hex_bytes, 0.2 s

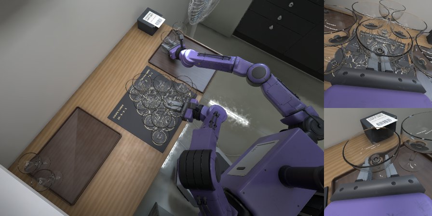R 80 874 693, -54 42 73, 80 1 59, 36. L 83 767 270, -83 42 36, 39 0 92, 10. Base. Camera 910, 6 95 32, 100 -6 0

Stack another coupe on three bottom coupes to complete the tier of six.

8047FE7FD800800800FFF7FE8048058008008009F3800800800
